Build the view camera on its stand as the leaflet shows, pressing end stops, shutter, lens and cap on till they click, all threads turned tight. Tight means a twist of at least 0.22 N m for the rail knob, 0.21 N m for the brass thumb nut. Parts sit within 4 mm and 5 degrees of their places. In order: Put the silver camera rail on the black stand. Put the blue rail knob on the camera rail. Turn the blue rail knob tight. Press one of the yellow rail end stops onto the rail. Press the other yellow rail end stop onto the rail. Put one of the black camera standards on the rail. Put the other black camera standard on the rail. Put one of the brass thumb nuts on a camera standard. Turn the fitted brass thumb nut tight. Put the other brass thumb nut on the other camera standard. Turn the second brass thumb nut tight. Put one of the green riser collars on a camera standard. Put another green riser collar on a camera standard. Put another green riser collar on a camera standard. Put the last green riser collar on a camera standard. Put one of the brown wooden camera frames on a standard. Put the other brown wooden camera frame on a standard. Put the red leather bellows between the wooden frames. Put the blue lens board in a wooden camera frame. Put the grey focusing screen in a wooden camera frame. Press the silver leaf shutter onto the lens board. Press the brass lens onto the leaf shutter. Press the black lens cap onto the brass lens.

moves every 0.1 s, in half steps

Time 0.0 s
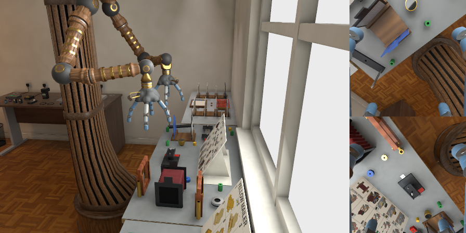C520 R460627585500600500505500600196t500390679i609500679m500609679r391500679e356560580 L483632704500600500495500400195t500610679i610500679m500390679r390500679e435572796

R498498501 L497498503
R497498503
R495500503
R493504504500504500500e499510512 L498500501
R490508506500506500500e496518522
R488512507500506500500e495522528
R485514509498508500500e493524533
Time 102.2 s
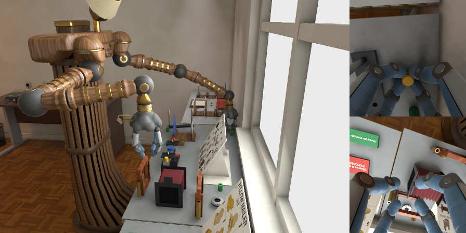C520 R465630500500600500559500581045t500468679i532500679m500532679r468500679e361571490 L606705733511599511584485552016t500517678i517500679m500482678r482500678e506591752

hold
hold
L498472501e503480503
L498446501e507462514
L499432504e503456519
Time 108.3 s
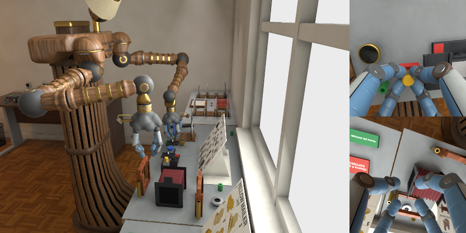C520 R465630500500600500559500581045t500468679i532500679m500532679r468500679e361571490 L494685654508599491552488415015t500517678i517500678m500482678r482500678e511570751

hold
L500510502t500482489i472500482m500527483
L500506502
L500500502
L498498501
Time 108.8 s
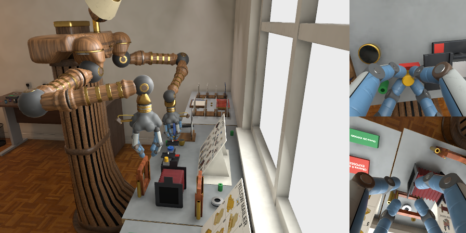C520 R465630500500600500559500581045t500468679i532500679m500532679r468500679e362571490 L493685654508599491552488415015t500517678i517500678m500482678r482500678e511570751

hold
L500498502
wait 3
Lt500486492i479500487m500521487r521500487
Lt500495497i492500496m500508496r508500496
Lt500501500i501500500m500499500r499500500
Lt500501500i501500500m500499500r499500500
L498500501t500502500i501500500m500499500r499500500
Lt500502499i502500499m500499499r498500499
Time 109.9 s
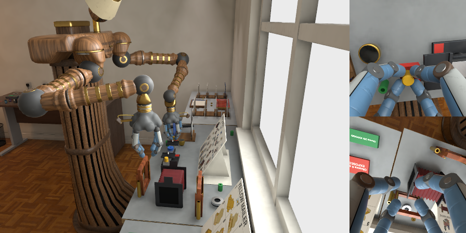C520 R465630500500600500559500581045t500468679i532500679m500532679r468500679e361571490 L494685654508599491552488415020t500519678i519500679m500479679r480500679e511570751

Lt500506500i507500500m500495500r495500500
Lt500506501i509500500m500492500r492500500
Lt500505501i507500501m500494501r495500501
Li503500500
L500486502t500502500
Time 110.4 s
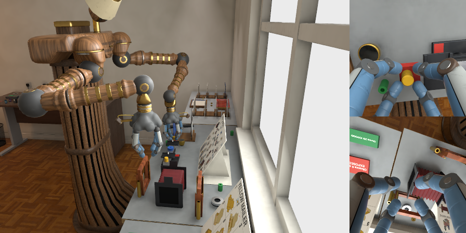C520 R465630500500600500559500581045t500468679i532500679m500532679r468500679e361571490 L493685654508599491552488415033t500526679i527500679m500474678r473500679e511570751

L500462502
L499444506500496500500t500506500i505500500m500494500r494500500
L499442512500488502500t500511500i511500500m500489500r489500500
L500438523499478504500t500515500i516500500m500484500r484500500
L504430540499470504500t500516500i518500500m500483500r483500500
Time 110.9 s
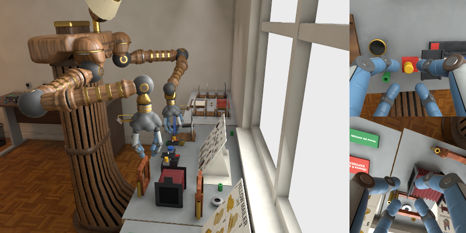C520 R465630500500600500559500581045t500468679i532500679m500532679r468500679e361571490 L494671656508599491560488421054t500537679i536500678m500464679r464500679e509561756

L506426555499466504500
L508428564499464506500t500506500
L507436570500464506500r497500500e461450573
L507444576501464504500e455452571
L511452579501464504500e448458573
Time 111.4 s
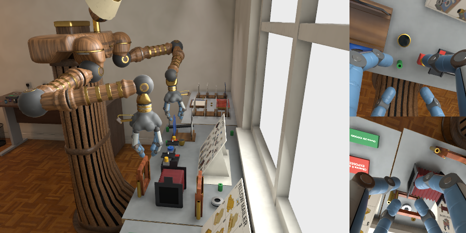C520 R465630500500600500559500581045t500468679i532500679m500532679r468500679e361571490 L496653673507600493583490445077t500548679i549500678m500452679r452500679e499548777

L510460581501464504500
L510468581501464504500
L510474583501464504500
L510484583499464504500e436482564
L512492584499464504500e436484558
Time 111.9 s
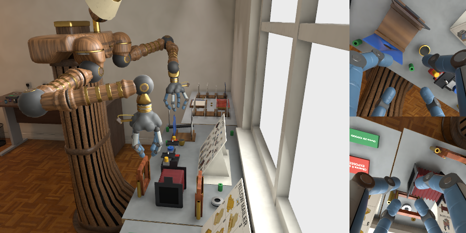C520 R465630500500600500559500581045t500468679i532500679m500532679r468500679e361571490 L499645695505600494597493476077t500549679i549500678m500451679r451500679e481541797

L511500585501464504500
L509508585501464504500
L509514585501464502500
L511522585501464502500e442506541
L511532585501464502500e448508532
